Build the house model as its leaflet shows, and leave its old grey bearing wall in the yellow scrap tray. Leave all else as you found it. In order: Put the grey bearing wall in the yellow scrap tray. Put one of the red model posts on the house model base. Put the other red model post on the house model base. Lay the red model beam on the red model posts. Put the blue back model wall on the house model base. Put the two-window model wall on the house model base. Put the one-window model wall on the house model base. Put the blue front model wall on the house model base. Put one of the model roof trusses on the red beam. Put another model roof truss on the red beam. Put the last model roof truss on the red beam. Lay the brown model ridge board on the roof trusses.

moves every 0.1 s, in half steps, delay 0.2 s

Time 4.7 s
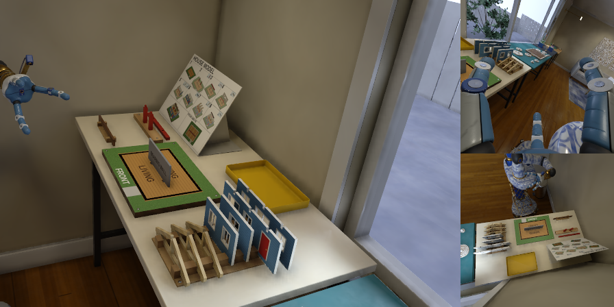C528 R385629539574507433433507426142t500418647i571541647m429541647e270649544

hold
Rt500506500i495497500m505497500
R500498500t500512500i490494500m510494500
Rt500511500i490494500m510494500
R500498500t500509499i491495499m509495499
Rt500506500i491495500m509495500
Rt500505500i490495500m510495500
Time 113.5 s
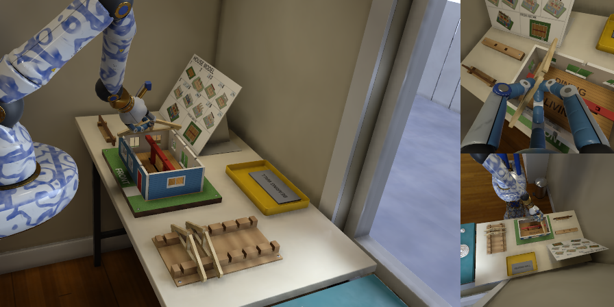C528 R453655585534566567546550427003t500488647i505506645m495506644e442546500

R507504508496502506500
R512506515493504511500
R508506510494504508500
R501506502
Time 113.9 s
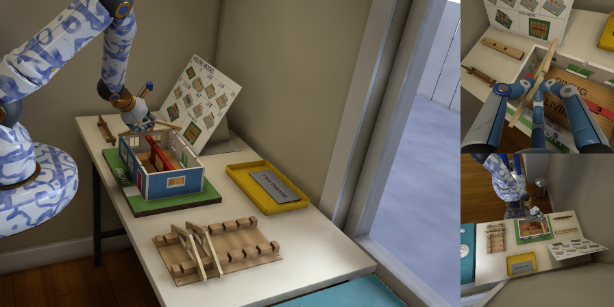C528 R454656586533568566544550426003t500488647i505506645m495506644e441546500

R497506497
R495506498501500497500
R495506498502500495500
R497506497502500495500
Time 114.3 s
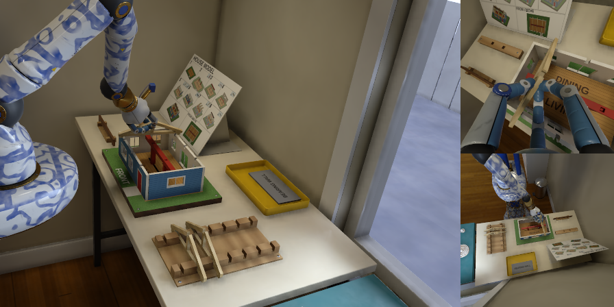C528 R454657587532570564542550424003t500488647i505506645m495506644e441546502

R499508498
R502508499501500497500
R501506497
R502504495497500499500
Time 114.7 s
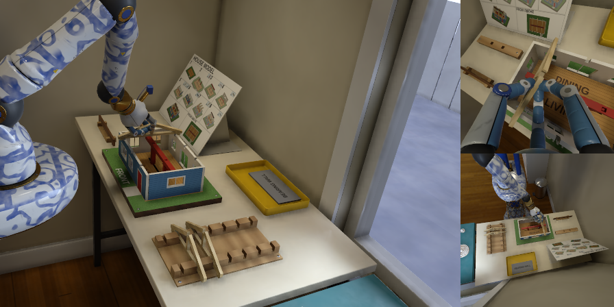C528 R454659587534568565543550425003t500488647i505506645m495506644e443548502

R501502497487500494500
R498498505477500489500
R494496513469500485500
R493498515467502484500
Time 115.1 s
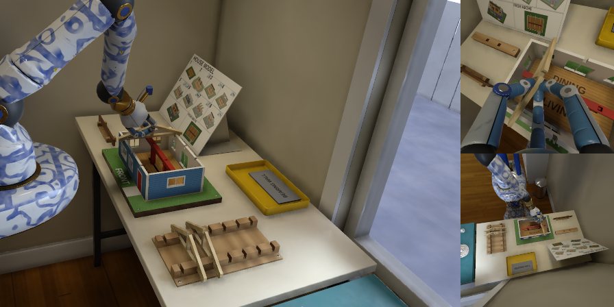C528 R454660586537570561545544422003t500488647i505506645m494506644e441548505

R491500516469502485500
R493502515474502488500
R494502508483502493500
R499500503492500496500
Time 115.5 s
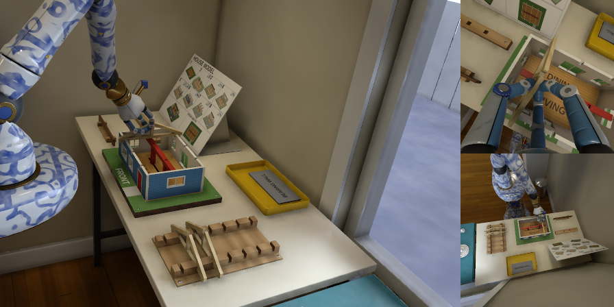C528 R453659589545577545549521415003t500488647i505506645m494506644e424542517

R500500500
hold
hold
hold
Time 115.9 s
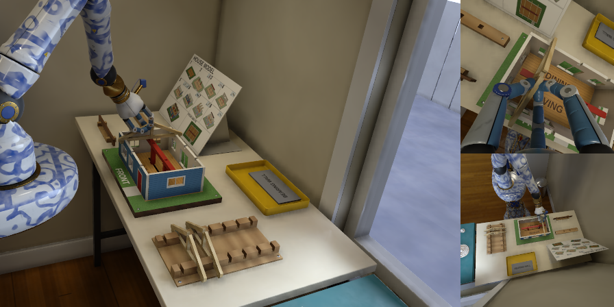C528 R452660590547578541549515414003t500488647i505506645m494506644e420542521

R499502504489500493500
R497504510481500490500t500515492i485489489m514490490
R494506508485500493500t500505498i495496497m505496497
Rt500499500i501500500m499500500
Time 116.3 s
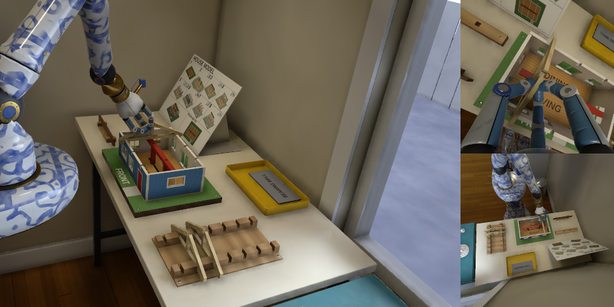C528 R452660590549579537549510413003t500488647i505506645m494506644e418542523

Rt500499500i501501500m499501500
Rt500499500i501501500m498501500
Rt500499499i501501499
R502500499t500497499i503502499m497501500
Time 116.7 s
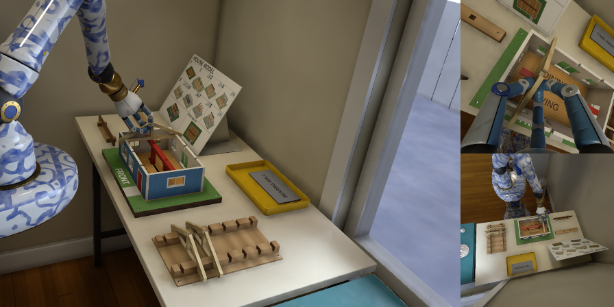C528 R452661591551580533549504413007t500485648i507507646m493507645e416543525

Rt500497499m498501500
Ri504502500m498501500
Rt500499500i504501501m497501501
R500494500t500497500i507502501m493502501
R500478500t500497500i507501501m492502501
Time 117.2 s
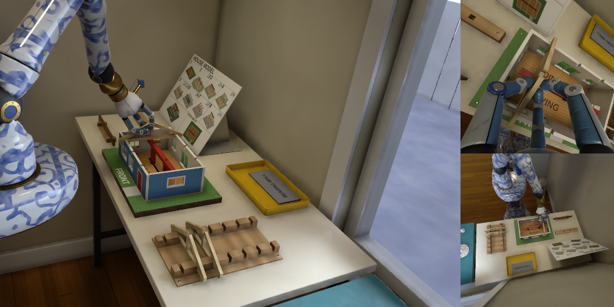C528 R452661591551580533549504413013t500482646i510509645m490508645e416544525

R502462493500502500500i505501501m494502501
R508458474501506497500
R515468452500510494500
R524488436500520487500
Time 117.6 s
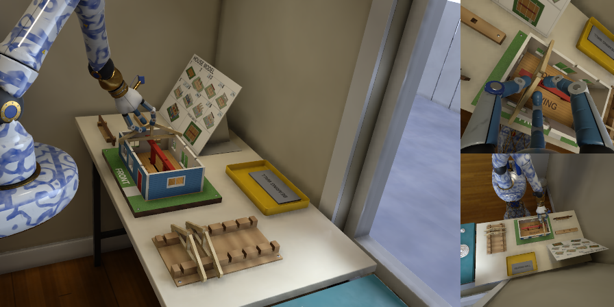C528 R452656590551579533549504413024t500479646i517510646m483510646e414541523

R527504427500530483500
R526512425502534482500
R528512424503536484500
R528512424502536487500
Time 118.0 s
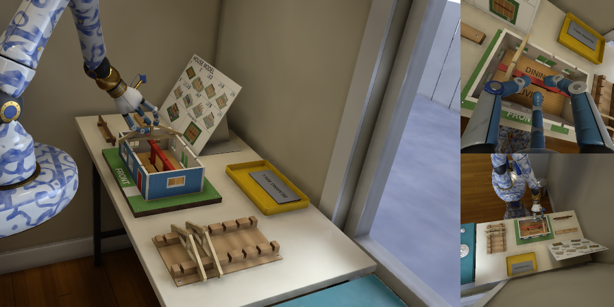C528 R457653577562575525536502407026t500479646i518511646m482511646e412537519

R526514425500536487500
R526514425500536489500
R529512426501538491500
R528512424502538493500
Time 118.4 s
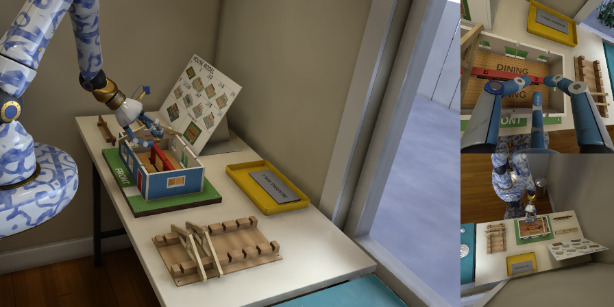C528 R464655560573567509511502401026t500479646i518511646m482511646e413539521

R528512424502538495500
R529510426502538499500
R530510428503538501500
R531510425505538502500
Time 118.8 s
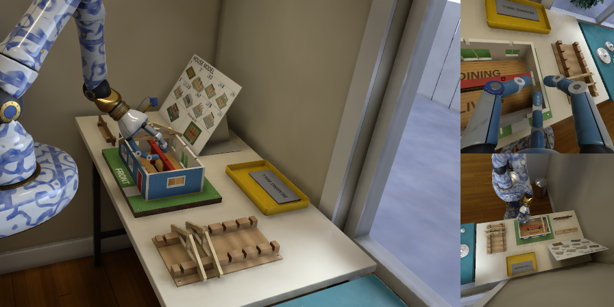C528 R470658543576564490483505402026t500479646i518511646m482511646e417542523

R529510426506538504500
R529510426505538507500
R529510426505536509500
R531510425508534510500
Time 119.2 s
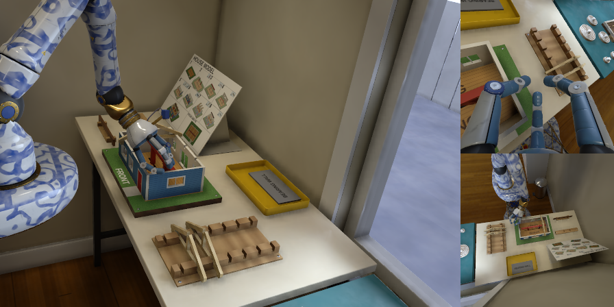C528 R476660528571566473459507409026t500479646i518511646m482511646e422543520

R531510425508534512500
R531510425508534512500
R533508425508534512500
R533508425508534512500
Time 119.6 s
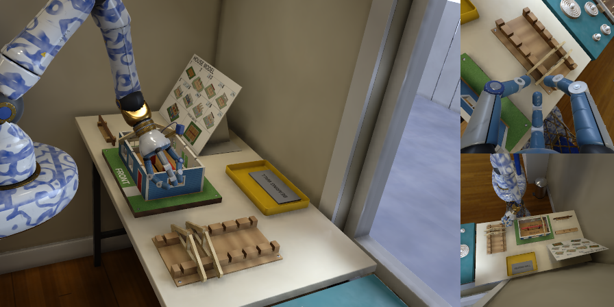C528 R483663509554573458433507426026t500479646i518511646m482511646e429542513

R532512427508534512500
R530520428508530510500
R527528437505522509500
R516534462503512503500
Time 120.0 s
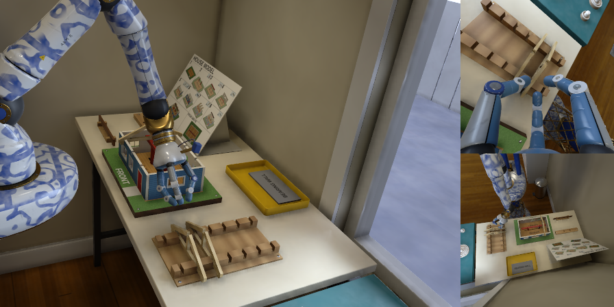C528 R490666493535580451416504446026t500479646i518511646m482511646e437543504

R507532485
R501516496500500500500
hold
R498500501
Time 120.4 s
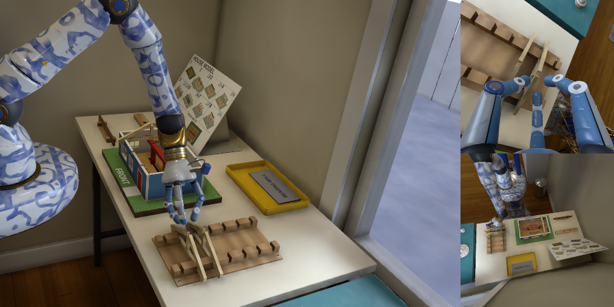C528 R494673483527582450410502456026t500479646i518511646m482511646e444549500

hold
R500504500
R499512498497498499500
R499520498495498498500
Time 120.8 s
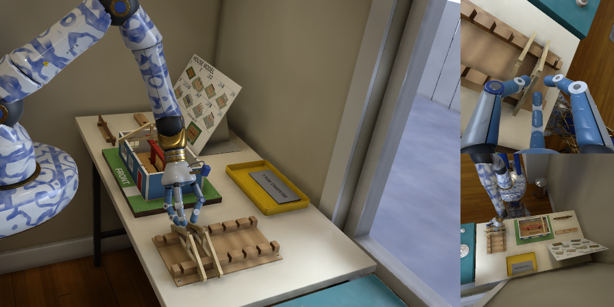C528 R494673483527582450410502456026t500479646i518511646m482511646e444549500

R499526498
R499528498t500504500i498498500m502498500
R499526498t500505500i497498500m503498500
R499520498t500505500i496498500
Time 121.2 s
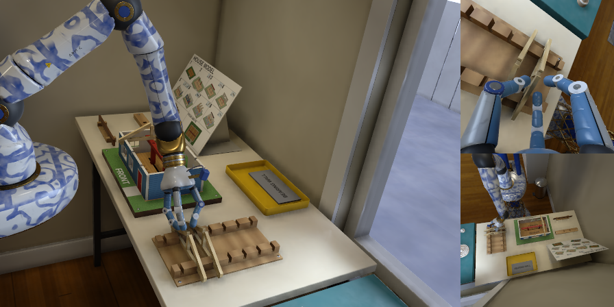C528 R494677483528581448411502455026t500479646i518511646m482511646e446552503

R499510498t500505500i496498500m504498500
Rt500505500i496498500
Rt500505500i496498500m504498500
Rt500499500i496497500m504498500
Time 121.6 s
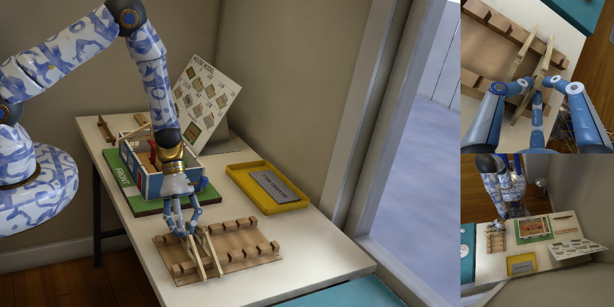C528 R494682483528581448411502455017t500485646i514509646m485509646e448556505

Ri496496500m499500500
R500500500i495496500
Ri495496499
Rt500507497i494496496m507496497
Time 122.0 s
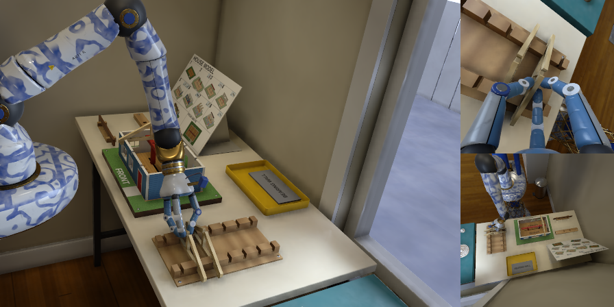C528 R494682483528581448411502455012t500485647i511507647m488507647e448556505

Rt500515493i486491490m517490491
Rt500521489i480487484m523486485
Rt500520489i482486485m518488487
Rm516488488
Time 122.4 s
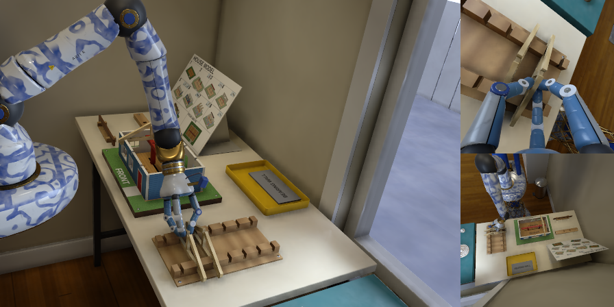C528 R494682483528581448411502455005t500486646i505506645m492506645e448556505

R500494500i483485486
R500482500
R500466500m515487489
R500448500
R499432503
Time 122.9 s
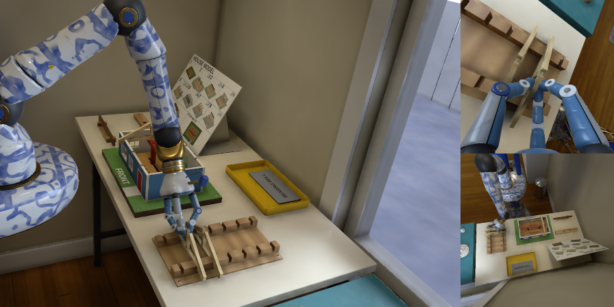C528 R494680483528581448411502455003t500487646i505505645m494505644e447554504

R497414510500498500500i481487484m518488486
R496406518502494499500
R495416534506482498500
R491432546509470497500
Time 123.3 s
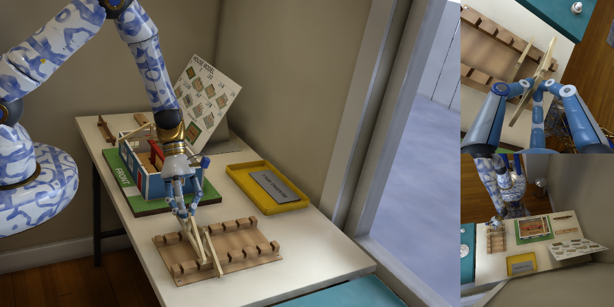C528 R493665483529581449411503454003t500487646i505505645m494505644e440544499

R489454553511466496500
R491470558511466496500
R492478560511464496500
R492482560513464495500
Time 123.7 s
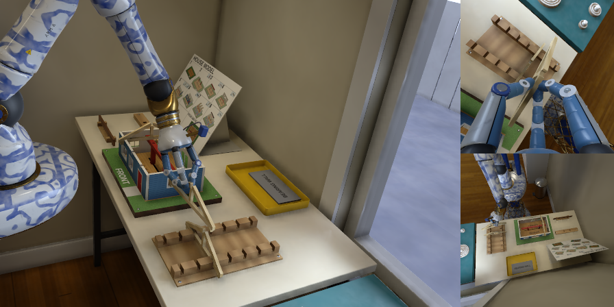C528 R491650493540583461422508438002t500487646i505505645m494505644e426533493

R494484560513464495500
R494484560513464495500
R489486559513464495500
R484492557513466495500
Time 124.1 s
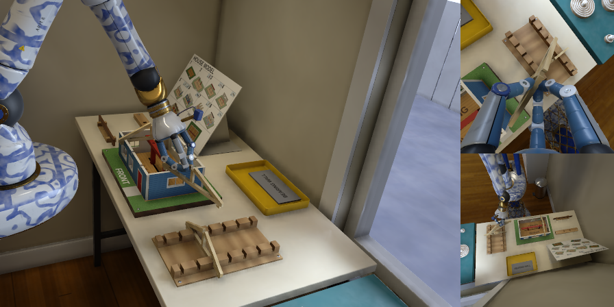C528 R490646507551584480442516421002t500487646i505505645m494505644e418529492

R480496558513464495500
R478500557513464495500
R473504554513464495500
R470508553513464495500
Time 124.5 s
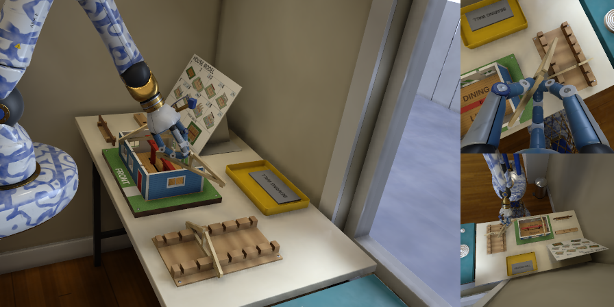C528 R487644521556583502466526410002t500487646i505505645m494505644e414526491

R470508553513464495500
R471508555513464495500
R473506556513464495500
R473508556515464495500
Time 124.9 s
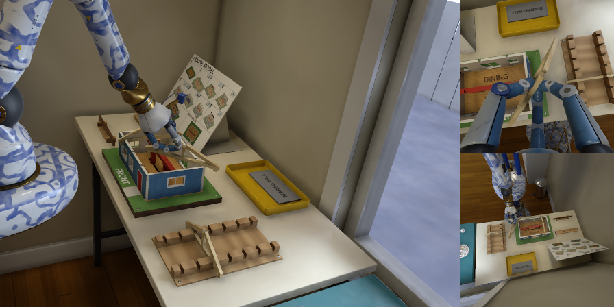C528 R480646533555579525492535407002t500487646i505505645m494505644e415527488

R476508557515462495500
R478508559515462495500
R479508560515464495500
R477510561515466495500
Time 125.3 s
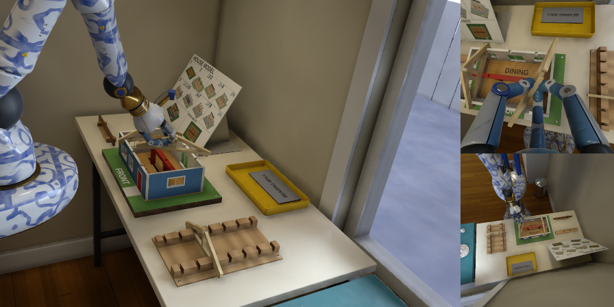C528 R474647546548574546519543411002t500487646i505505645m494505644e424530482

R474522558514470497500
R470530553510476499500
R475528538506488498500
R481522524
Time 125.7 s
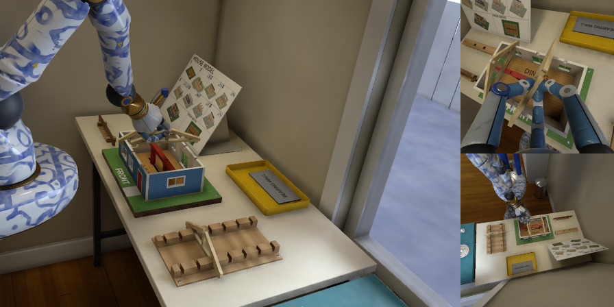C528 R468651559537568563541549423002t500487646i505505645m494505644e437538479

R491514510
hold
hold
R500498500
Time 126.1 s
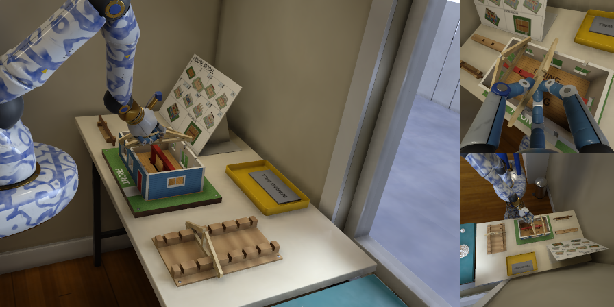C528 R463655565534566567546550427002t500487646i505505645m494505644e443543484

R501500502i482486485
R506502506496500506500
R512506509493500509500
R506508504
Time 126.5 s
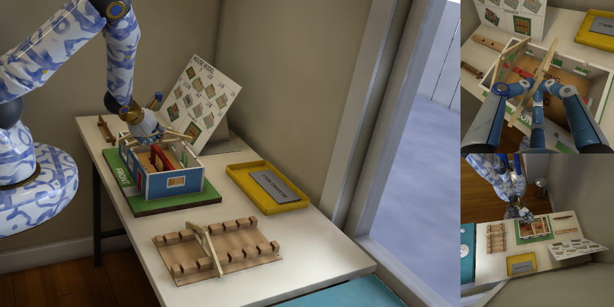C528 R464656566533567567545550427002t500487646i505505645m494505644e443543484

R498510501
R495508498
R495504498501500497500
R495506498502500495500
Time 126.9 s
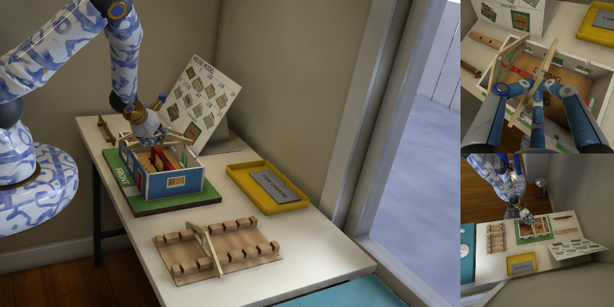C528 R465657567531570565544550425002t500487646i505505645m494505644e444544485

R497508497502500495500
R500506500
R502506499501500497500
R503506497
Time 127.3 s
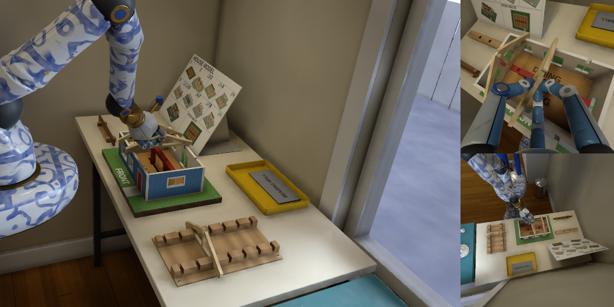C528 R464659566533568566545550426002t500487646i505505645m494505644e445545485

R502504495497500497500
R499500498485500493500
R496498506473500489500
R494498513467500486500
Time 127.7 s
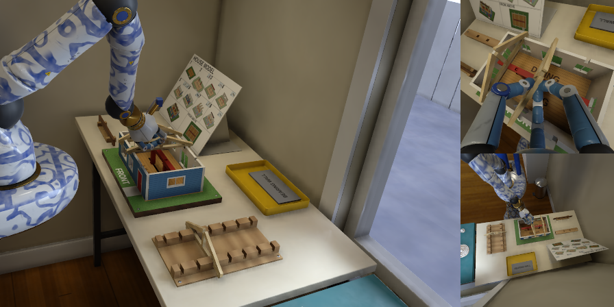C528 R464660565535568564546547425002t500487646i505505645m494505644e446546486

R495498515467502484500
R492500513469502485500
R492502513477502489500
R496502508487500494500
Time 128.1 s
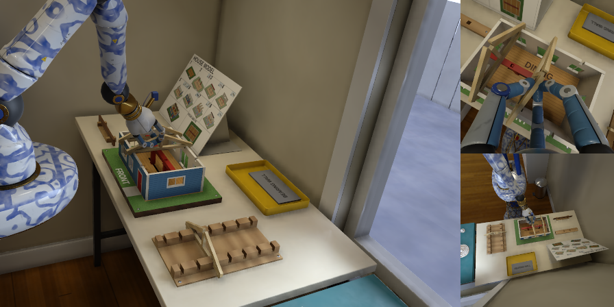C528 R463660568543577548550524417002t500487646i505505645m494505644e432539502

R499502503495500498500
R499500498
hold
hold
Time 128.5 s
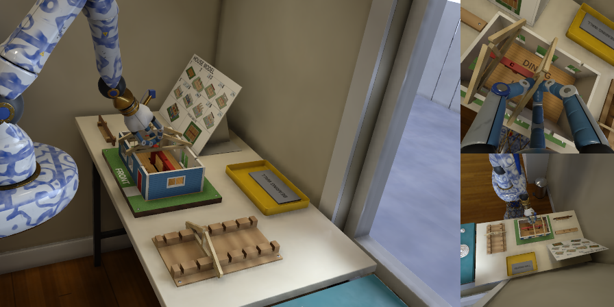C528 R462660569546578542551516415002t500487646i505505645m494505644e424538509

R498504505485500493500
R495506510474500488500t500515492i487489490m514491491
R495506510482500491500t500505498i495496497m505497497
Rt500499500i500501500m499500500
